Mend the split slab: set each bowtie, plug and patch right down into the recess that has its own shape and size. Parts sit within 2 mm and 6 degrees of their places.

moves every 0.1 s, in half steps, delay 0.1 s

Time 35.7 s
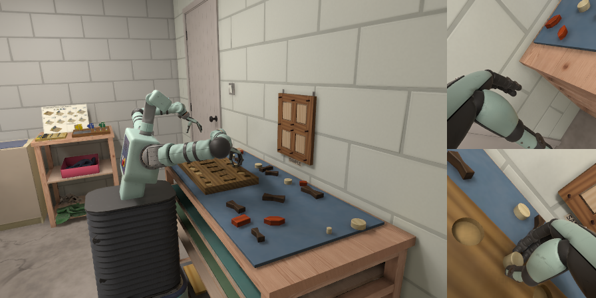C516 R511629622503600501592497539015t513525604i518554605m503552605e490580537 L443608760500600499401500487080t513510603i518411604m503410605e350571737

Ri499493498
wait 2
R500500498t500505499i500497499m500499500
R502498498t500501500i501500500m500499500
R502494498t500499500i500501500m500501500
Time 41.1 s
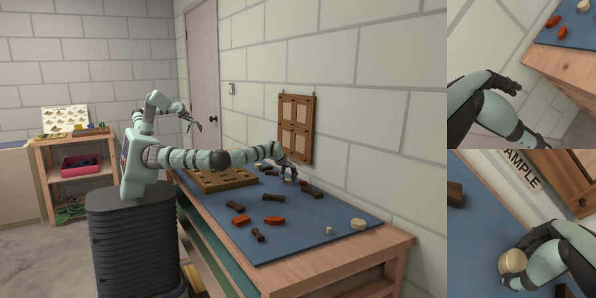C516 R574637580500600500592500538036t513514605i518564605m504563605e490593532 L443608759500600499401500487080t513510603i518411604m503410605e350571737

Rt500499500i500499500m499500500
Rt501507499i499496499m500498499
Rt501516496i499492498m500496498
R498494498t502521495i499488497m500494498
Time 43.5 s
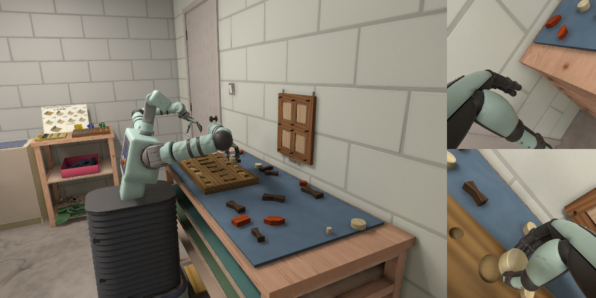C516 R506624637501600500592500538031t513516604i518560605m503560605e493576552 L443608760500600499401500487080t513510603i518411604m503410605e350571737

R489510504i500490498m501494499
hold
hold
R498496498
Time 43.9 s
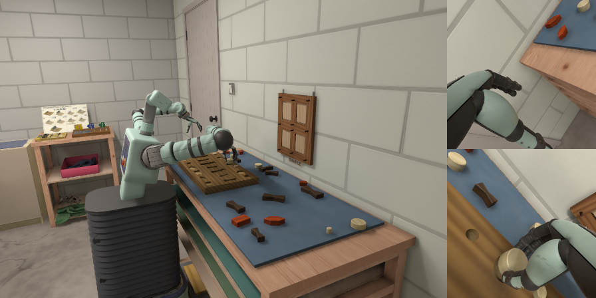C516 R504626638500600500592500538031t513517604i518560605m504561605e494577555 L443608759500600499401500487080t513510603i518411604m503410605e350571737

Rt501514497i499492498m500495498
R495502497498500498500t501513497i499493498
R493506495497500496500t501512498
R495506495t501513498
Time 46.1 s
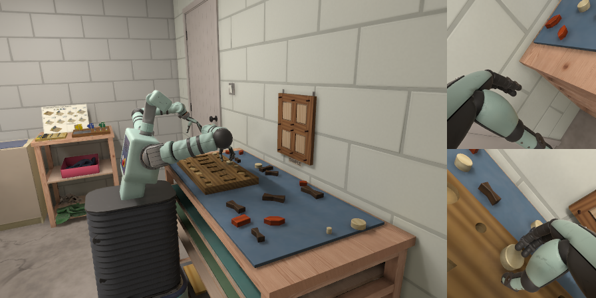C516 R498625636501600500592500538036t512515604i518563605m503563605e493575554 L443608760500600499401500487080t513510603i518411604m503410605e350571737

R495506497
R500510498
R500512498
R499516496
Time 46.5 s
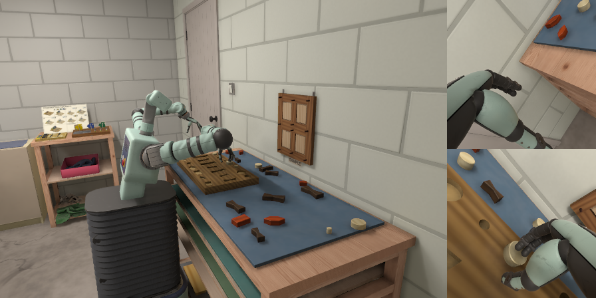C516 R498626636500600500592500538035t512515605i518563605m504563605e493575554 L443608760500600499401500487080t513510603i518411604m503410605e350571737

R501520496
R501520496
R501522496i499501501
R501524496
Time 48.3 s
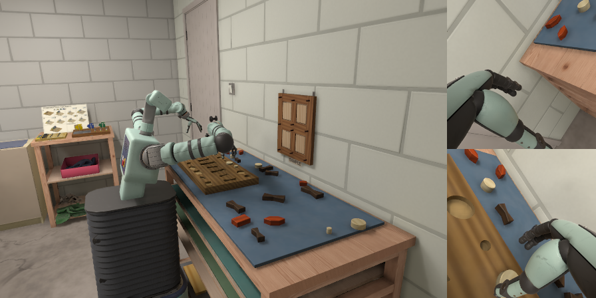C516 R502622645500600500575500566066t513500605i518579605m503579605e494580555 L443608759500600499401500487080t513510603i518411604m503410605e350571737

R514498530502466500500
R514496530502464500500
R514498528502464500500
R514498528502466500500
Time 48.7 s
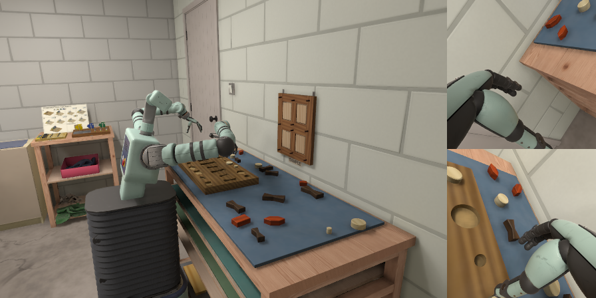C516 R506622652500600500554501584065t513500605i518578605m503578605e496585558 L443608760500600499401500487080t513510603i518411604m503410605e350571737

R516498530500466500500
R514500530500466500500
R514500528502466498500
R514500528502466498500
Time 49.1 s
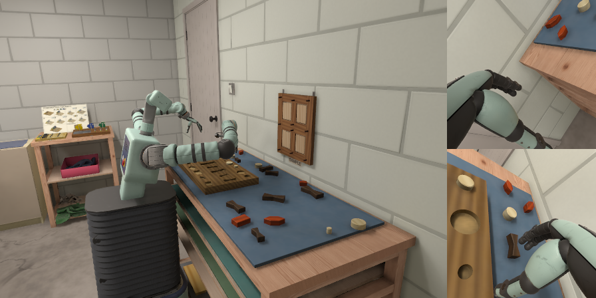C516 R509622660499600499530501595065t513500605i518578605m503578605e496590565 L443608760500600499401500487080t513510603i518411604m503410605e350571737

R514502528500466500500
R514502528500466500500
R514504528502466498500
R514508528502466498500
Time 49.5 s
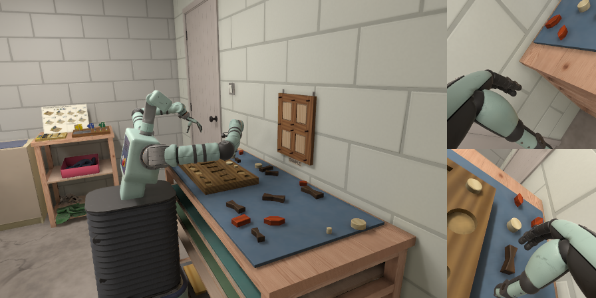C516 R513623666499600499504501600065t513500605i518578605m503578605e495594574 L443608760500600499401500487080t513510603i518411604m503410605e350571737

R513510526500466500500
R510514522500468500500
R507516517502472498500
R504518509502482498500
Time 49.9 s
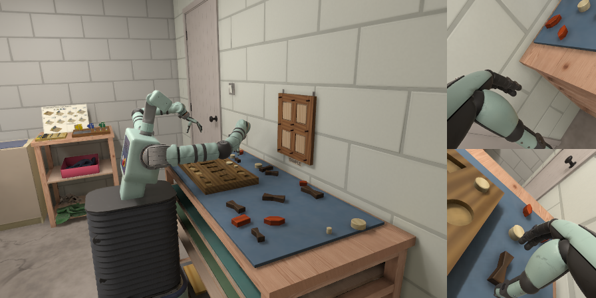C516 R516626673499600499478500598065t513500605i518578605m503578605e492596587 L443608760500600499401500487080t513510603i518411604m503410605e350571737

R500516502
R500508498500498500500
hold
hold
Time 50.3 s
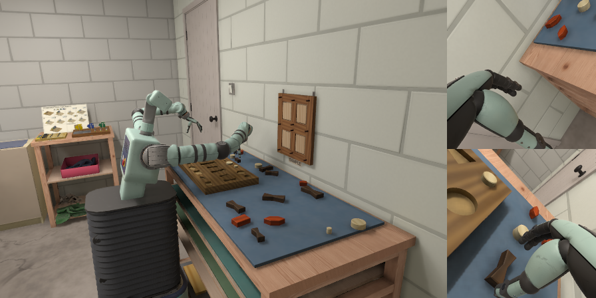C516 R517630675499600500470500595065t513500605i518578605m503578605e491598591 L443608760500600499401500487080t513510603i518411604m503410605e350571737

R497498496
R497500496
R497510496500500498500
R497520496t500502500i500498500m500498500
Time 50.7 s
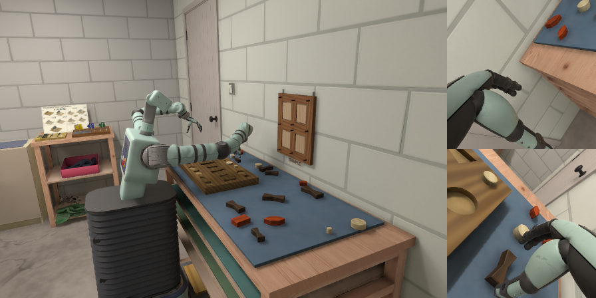C516 R517630675500600500470500595065t513500605i518578605m503578605e491598591 L443608760500600499401500487080t513510603i518411604m503410605e350571737

R497524496t500505500i500497500
R497522496t500502500i500498500
R497514496t500506500i500495500m500493500
R498506498i500495500m500490500
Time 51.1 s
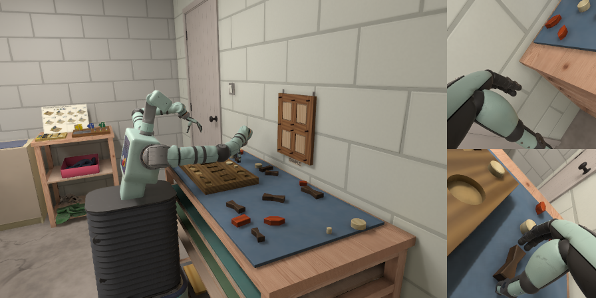C516 R517636675500600499470501595060t513503605i518575605m503576605e491602590 L443608760500600499401500487080t513510603i518411604m503410605e350571737

Ri500495500m500495500
Rt500504500i500495500m500495500
Rt500499500i500498500m500499500
Rt500507500i500496500m500497499
Rt501515499i500492500m500495499
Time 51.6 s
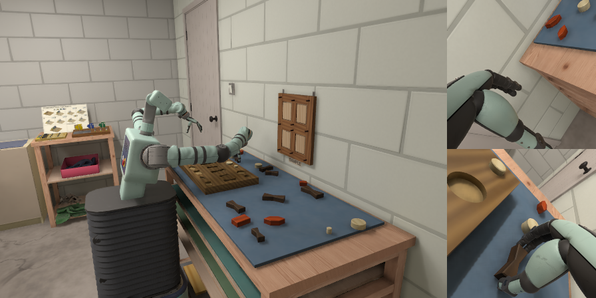C516 R517637675500600500470500595049t513507605i518569605m503569606e491602591 L443608760500600499401500487080t513510603i518411604m503410605e350571737

Rt501522497i500488499m500493499
Rt501520497
Rt501521496i500486497m500490498
R497498494
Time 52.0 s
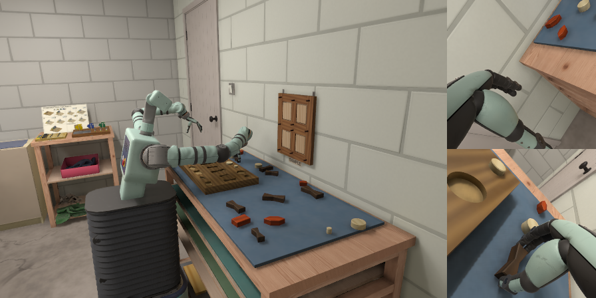C516 R517637675500600500470500595046t513510605i518568606m503568605e491602591 L443608760500600499401500487080t513510603i518411604m503410605e350571737

Ri499486498
R499496494i499487498
hold
Rt500519498i500489499m501492499
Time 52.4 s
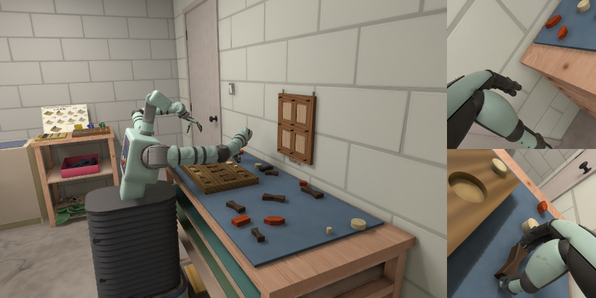C516 R517637674500600500470500595045t513509604i517567605m503567605e491602590 L443608760500600499401500487080t513510603i518411604m503410605e350571737

Rt500518498m501493499
R498486498t500517498i500490499
R497466496t500516498i500491499
R493448497502506500500
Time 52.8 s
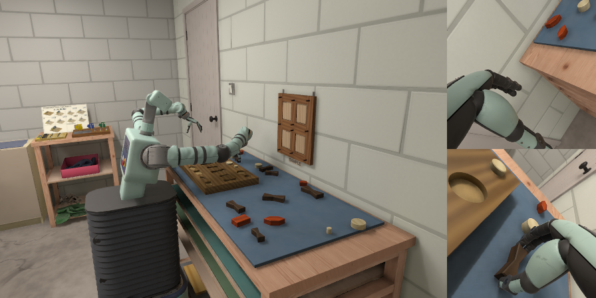C516 R517636674500600500470500595046t513509605i518567605m504567606e491602590 L443608760500600499401500487080t513510603i518411604m503410605e350571737

R489436496502514500500
R479442496500522500500m500493499e508464480
R463458497500530500500
R453476497500534500500
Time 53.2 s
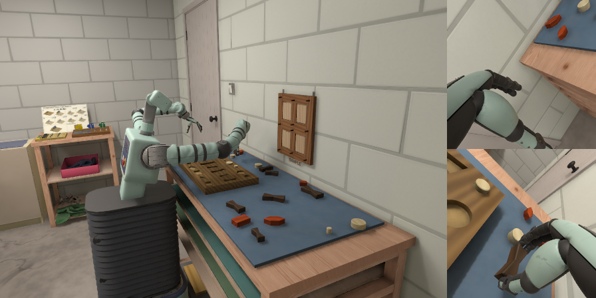C516 R514624674500600500479500598046t513509605i518567605m504567606e492595587 L443608760500600499401500487080t513510603i518411604m503410605e350571737

R447490498500534500500
R445496498500534502500
R445496498500534502500
R445496498500534502500
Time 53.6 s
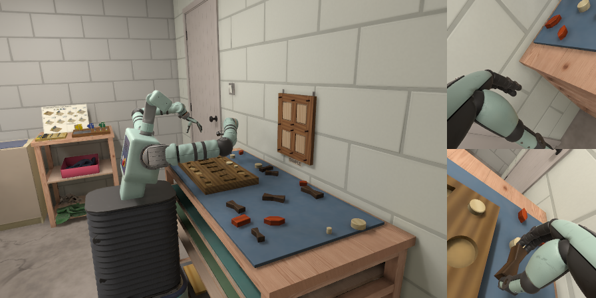C516 R503622675501600500506500600046t513509604i518567605m504567606e494590580 L443608760500600499401500487080t513510603i518411604m503410605e350571737

R445496498500534502500
R445498498500534502500t501515498
R447498498500534500500
R447496498500534500500
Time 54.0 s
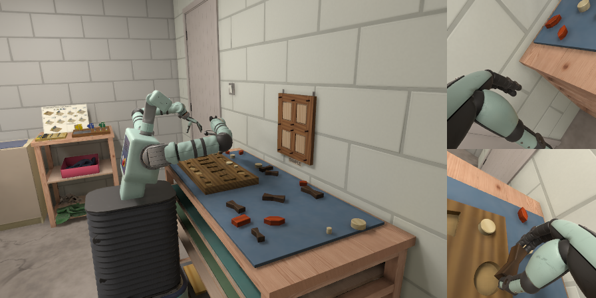C516 R491622675500600500532500595046t513509604i518567605m504567606e494584579 L443608760500600499401500487080t513510603i518411604m503410605e350571737

R445496498500534502500
R445496498500534502500t501517498
R447496498500534502500
R445496498500536502500
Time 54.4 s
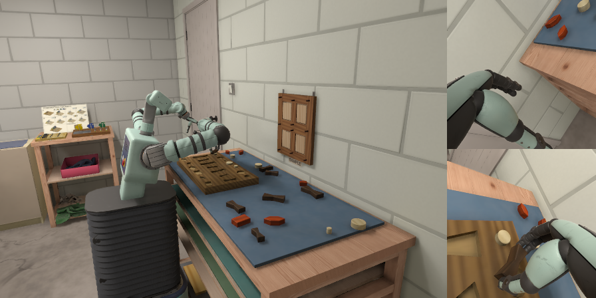C516 R479622675500600500555500583046t513509604i518567605m504567606e491576584 L443608760500600499401500487080t513510603i518411604m503410605e350571737

R445496498500536500500
R447498500500532500500
R453498499500530500500
R461496497500522500500
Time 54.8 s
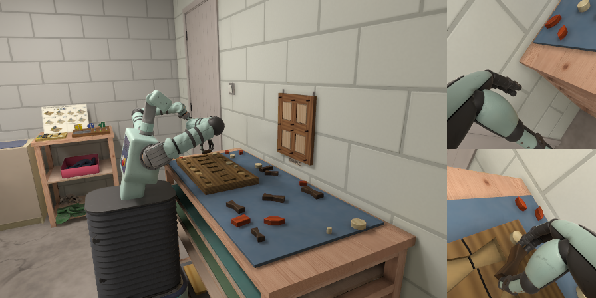C516 R468622675500600500575500566046t513509604i518567605m504567606e484566593 L443608760500600499401500487080t513510603i518411604m503410605e350571737

R469496498500512500500
R481496498
R491498496
R497498496
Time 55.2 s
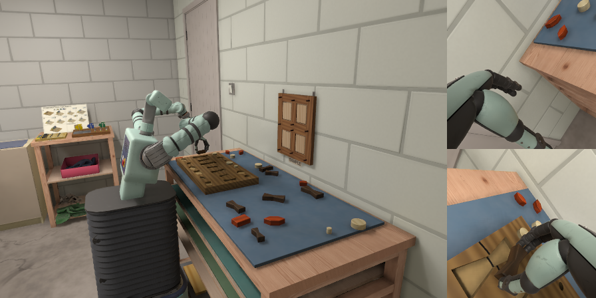C516 R461622676500600500582500557046t513509604i518567605m504567606e479561599 L443608760500600499401500487080t513510603i518411604m503410605e350571737

hold
hold
B500498500
B500490500
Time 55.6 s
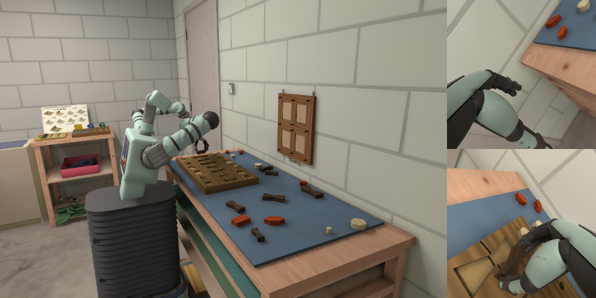C516 R461622675500600500582500557046t513509604i518567605m504567606e479561599 L443608760500600499401500487080t513510603i518411604m503410605e350571737

B500480500
B500469500
B500460500
B500452500
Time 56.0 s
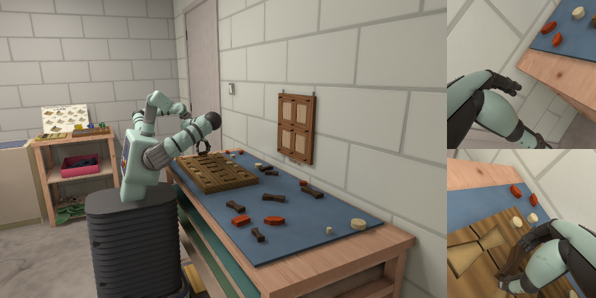C516 R465622666500600500582500557046t513509604i518567605m504567606e482561590 L447609750500600499401500487080t513510603i518411604m503410605e353571730

B500445499
R498496498500502500500 B500440499
B500437500
Rt502517498m500493498 B500435500
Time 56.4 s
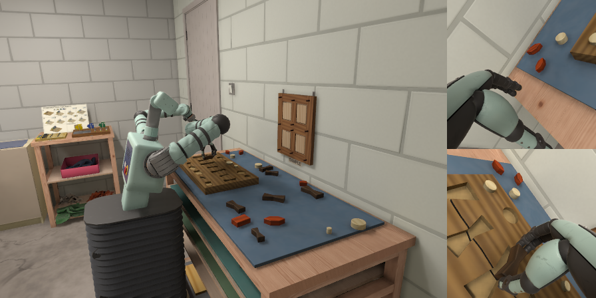C516 R474622642500600500582500557046t513509604i518567605m504567606e491561569 L457608727500600499401500487080t513510603i518411604m503410605e363571708

B500434499
B500436499
B500440499
Rt501518498i499490499 B500445499
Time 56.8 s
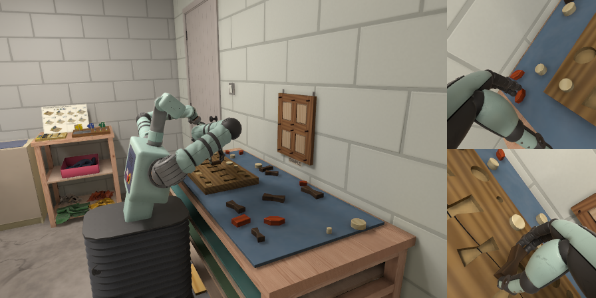C516 R486622615500600500583500556046t514509604i518567605m503567605e502561542 L469608699500600499401500487080t513510603i518411604m503410605e374571681

B500451500
Rt501519498 B500459500
B500468500
B500478500
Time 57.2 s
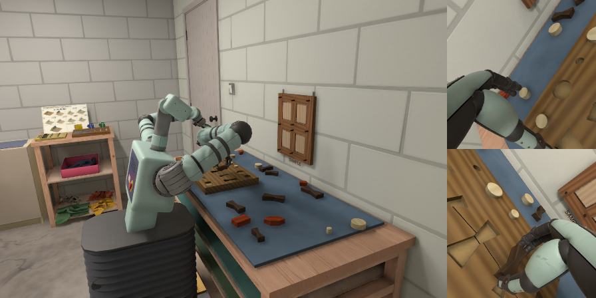C516 R494621596500600500583500556046t514509605i517567605m503567605e510561521 L477608680500600499401500487080t513510603i518411604m503410605e382571660

B500488500
hold
hold
Rt500518497i500489498m500492498
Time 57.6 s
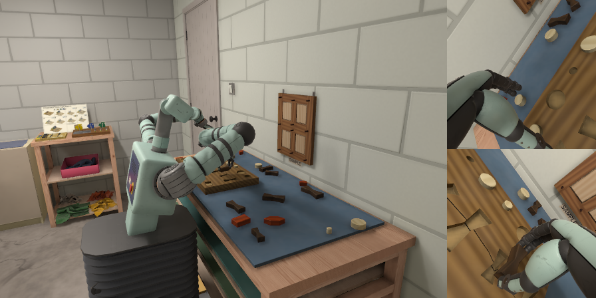C516 R495622592500600500583500556046t514509605i517568605m503567605e513561515 L478608676500600499401500487080t513510603i518411604m503410605e385571655

hold
hold
R499506496
R498516500500498500500t499519498
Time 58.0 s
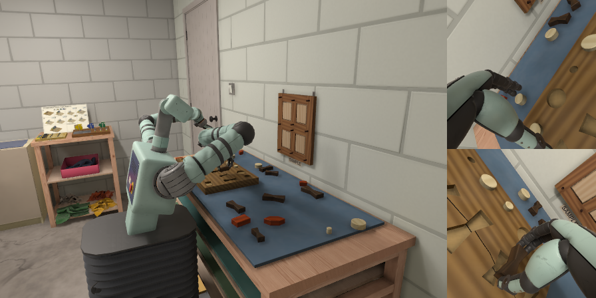C516 R495622592500600500583500556046t514509604i517567605m503567605e513561515 L478608676500600499401500487080t513510603i518411604m503410605e385571655

R498518502 L498498500
R498514500500498500500
R500506498t500520497
Rt501521497i500489499
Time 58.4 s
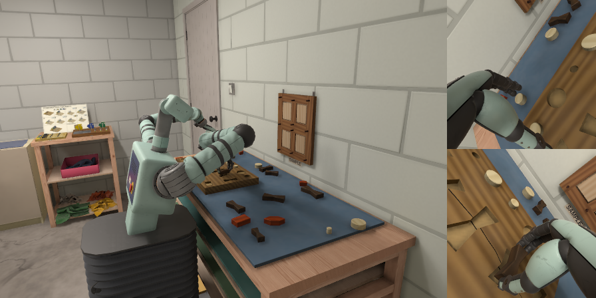C516 R495626593500600500582500557046t513509605i517567605m503567605e513564517 L478608677500600499401500487080t513510603i518411604m503410605e385571655

hold
hold
R496500501500500502500
R494504501
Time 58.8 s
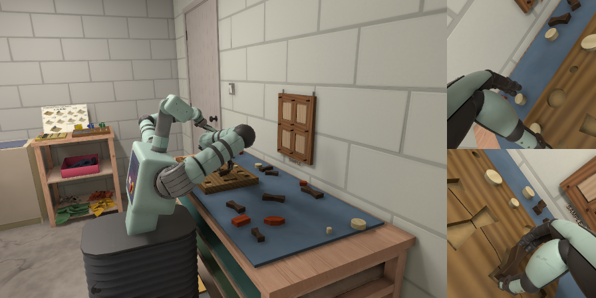C516 R495626593500600500582500557046t513509605i518567605m503567605e514564517 L478608677500600499401500487080t513510603i518411604m503410605e385571655

R496504501
R498502498
R499502496t501520497m501493499
R499504496
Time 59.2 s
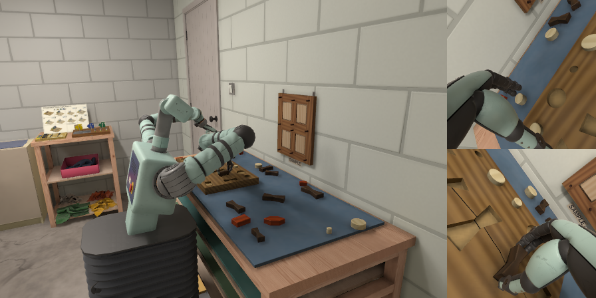C516 R494627593499600500582501558046t513509605i518567605m503567605e514565517 L478608677500600499401500487080t513510603i518411604m503410605e385571655

R500506498
R500508498
R500510498
R499510496
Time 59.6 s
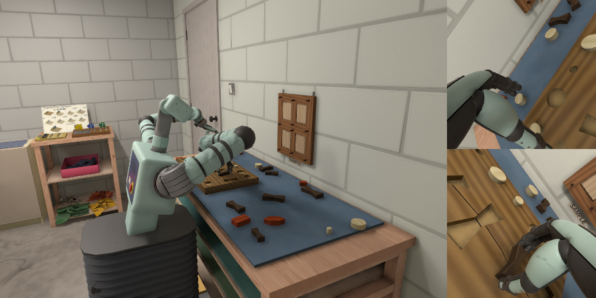C516 R495629593499600500582501558045t512509605i518567605m504567605e514566518 L478608676500600499401500487080t513510603i518411604m503410605e385571655

R499508496
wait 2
R500502498t501510499i500495499m500496499
R498498498t500500501i500499500m500499500
R497496496t500499500i500501500m500501500
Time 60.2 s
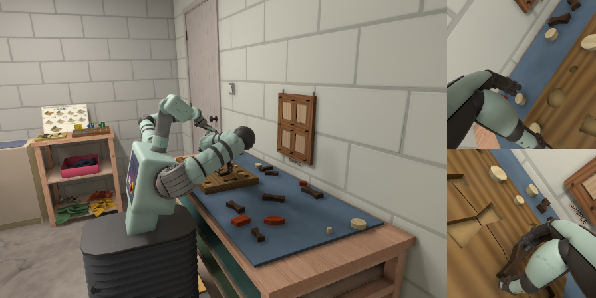C516 R495629593499600500582501557046t512508604i518567605m504567605e514566518 L478608676500600499401500487080t513510603i518411604m503410605e385571655

R497490496t500499500i500502500m500502500
R497480496t500499500i500502500m500502500
R497472496t501506500i500495500m500497500
R497476496t502522497i499485498m500491498
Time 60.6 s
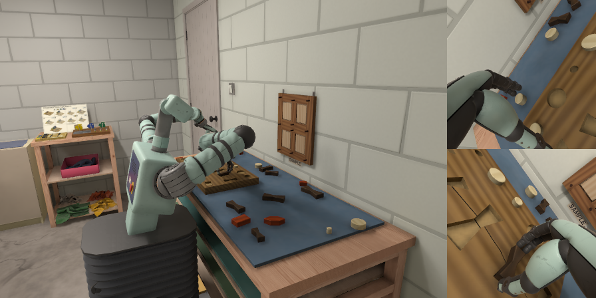C516 R495627593499600500582501558050t512507605i518569605m504570605e514565517 L478608677500600499401500487080t513510603i518411604m503410605e385571655

R497486496t503536491i499476495m500487497
R498492498500500498500t500499500i500500501m500499500
Rt499492502i501504502m500498502
Rt498488503
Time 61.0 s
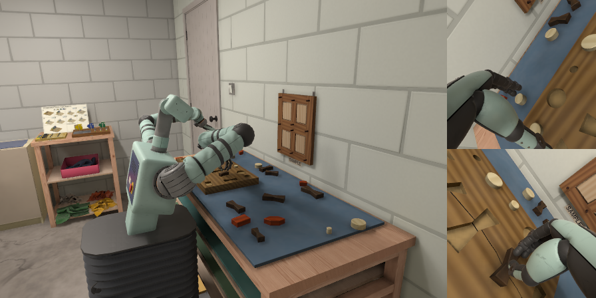C516 R494625593500600500582501557020t514526603i517556604m504561604e513563517 L478608677500600499401500487080t513510603i518411604m503410605e385571655

R499498496t499497501i500501500
R499500496
R500502498
R500504498
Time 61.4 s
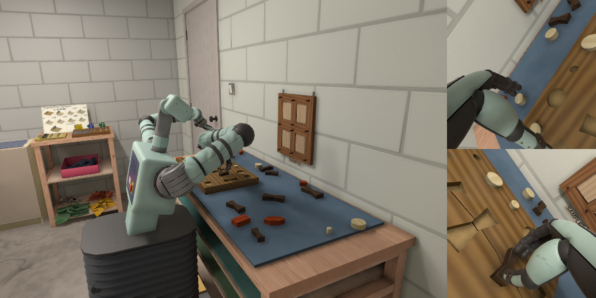C516 R494625593500600500582500557028t513519605i518559605m504559606e513563517 L478608677500600499401500487080t513510603i518411604m503410605e385571655

R498508498
R497512496
R499518496
R502522498
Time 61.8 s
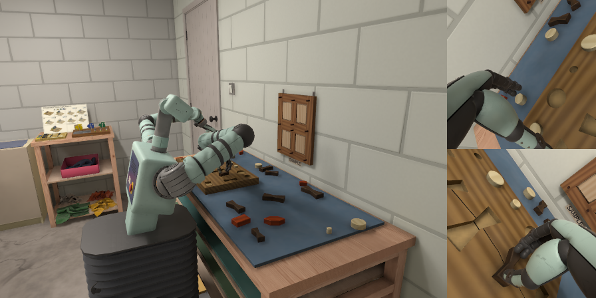C516 R494626593500600500582500558028t513519604i517559605m504560605e513564517 L478608676500600499401500487080t513510603i518411604m503410605e385571655

R502522498
R502524498
R502528498m499501500
Ri501501500
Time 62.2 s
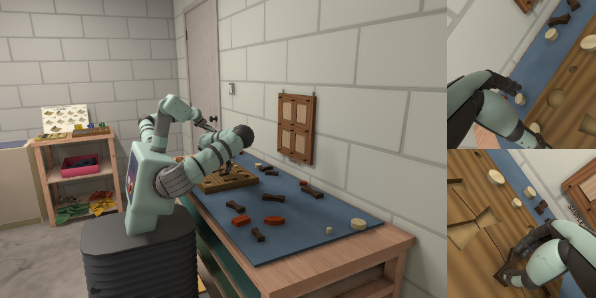C516 R494627593500600500582500557028t512518604i517559605m504559605e513565518 L478608676500600499401500487080t513510603i518411604m503410605e385571655

Ri501501501
Rt501501501m500501501
hold
R501524496t501497501i500506501m500506501
R508500488500502498500t501491500i500514500m500513500
R520474476t501482500i500522499m500520500
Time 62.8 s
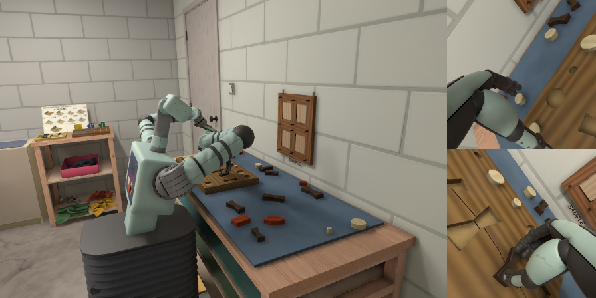C516 R494627593499600500582500557028t513518604i518559605m503559605e514565517 L478608676500600499401500487080t513510603i518411604m503410605e385571655

R544466453500504498500t499482499i500522498m500520499
R562472429500508500500t499490500i500508500m500508500
R568486422500510500500t499497500i500499501m501500500
R573494423500508500500t500501500m500497500e533516416
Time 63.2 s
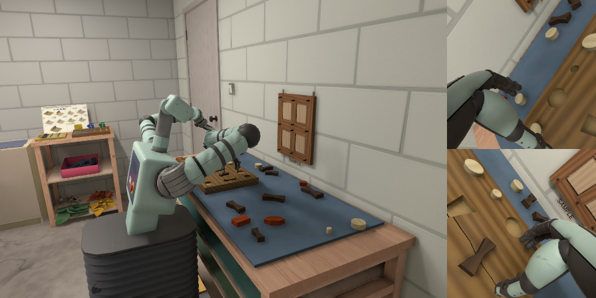C516 R504623584500600500584500554068t513501604i518581604m503581605e518562506 L478608677500600499401500487080t513510603i518411604m503410605e385571655

R575498424498508500500t500501500m500498500e530520411
R575500424498510498500e523520410
R575498422500510498500
R573498423500508500500
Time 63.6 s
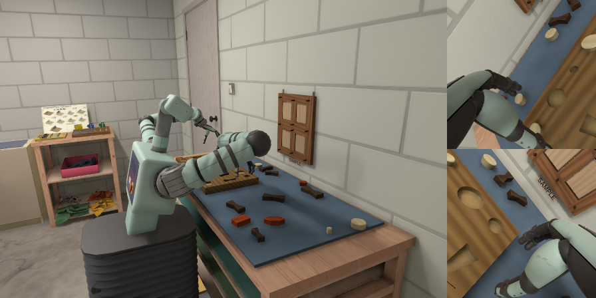C516 R521622567500600500587500549063t513501605i518577606m503578605e524565485 L478608677500600499401500487080t513510603i518411604m503410605e385571655

R573498423498508500500
R573498423498510498500
R573498425500510498500
R573498425500508500500
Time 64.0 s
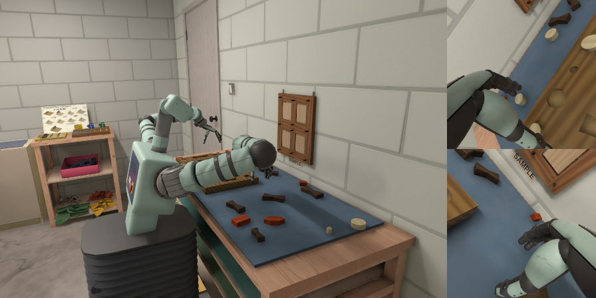C516 R537622550500600500590500543063t513501605i518577606m503578605e524569466 L478608676500600499401500487080t513510603i518411604m503410605e385571655

R575498422500510500500
R575498422500510500500
R573498423500508498500
R573498423500508498500
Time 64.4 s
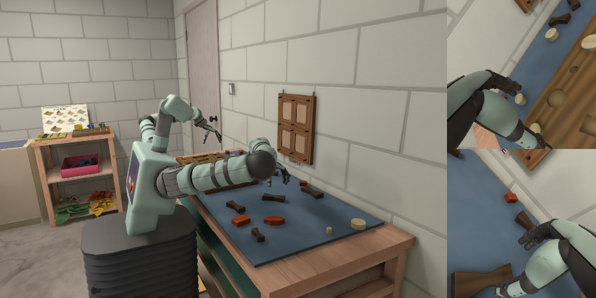C516 R554622534499600500593501536063t513501605i518577606m503578605e521573450 L478608676500600499401500487080t513510603i518411604m503410605e385571655

R573498425500510500500
R573498425500510500500
R573498423500508498500
R573498423500508498500
